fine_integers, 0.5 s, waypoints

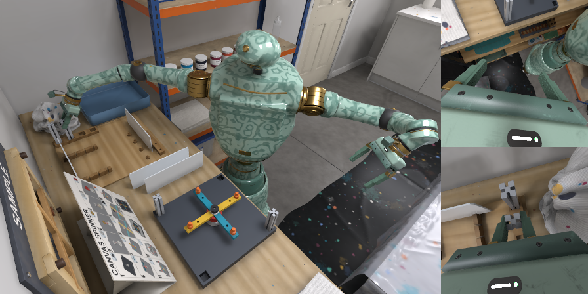R 230 -876 111, 43 -36 -83, -64 -77 0, 26. L 360 411 274, 15 -54 -83, -96 -27 1, 110. Base. Camera 1060 34 934, -72 -12 -68, -21 98 4
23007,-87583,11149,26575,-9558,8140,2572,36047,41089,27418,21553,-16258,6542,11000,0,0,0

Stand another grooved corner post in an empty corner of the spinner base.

24627,-85517,15989,27131,-8519,8260,1776,36059,41104,27412,21552,-16259,6544,11000,2,-14,1
